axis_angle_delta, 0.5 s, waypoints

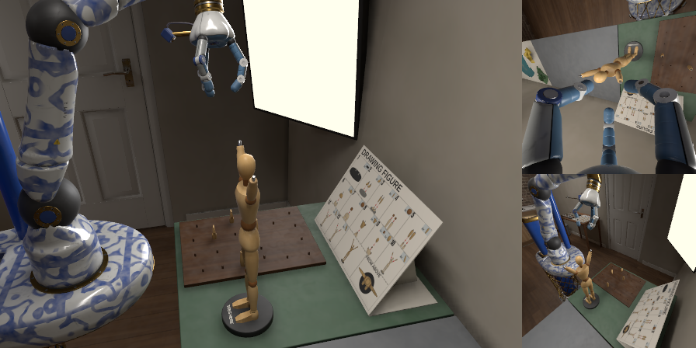R 420 68 565, 0 -47 -88, 58 72 -38, 51, tips 0 -34 146, 29 17 146, -29 17 146. Base. Camera 334 -773 828, 18 85 -49, 98 -21 -2

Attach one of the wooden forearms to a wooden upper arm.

position: -5.7 0.5 -6.7; rotation: 0.84 -0.25 -0.49 5.5; gripper: 5.3; thumb: 0.0 0.0 0.0; index: 0.0 0.0 0.0; middle: 0.0 0.0 0.0
base: 0.0 0.0 0.0
